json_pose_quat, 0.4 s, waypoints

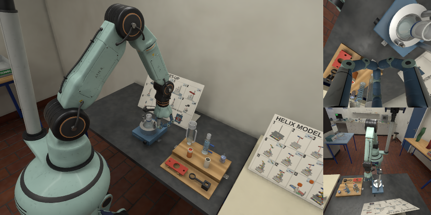R 409 -68 860, 3 -1 -100, 97 25 3, 4, tips 0 -7 132, 11 5 132, -10 5 133. Base. Camera -209 -571 1551, 63 52 -58, 67 -74 5
{"arm": {"position": [0.409, -0.068, 0.860], "rotation": [0.016, 0.611, 0.792, 0.004], "gripper": 0.004, "thumb": [0.000, -0.007, 0.132], "index": [0.011, 0.005, 0.132], "middle": [-0.010, 0.005, 0.133]}, "base": [0.000, 0.000, 0.000]}

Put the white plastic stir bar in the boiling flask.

{"arm": {"position": [0.411, 0.024, 0.885], "rotation": [0.001, 0.673, 0.740, 0.002], "gripper": 0.000, "thumb": [0.000, -0.006, 0.131], "index": [0.007, 0.004, 0.129], "middle": [-0.005, 0.004, 0.130]}}
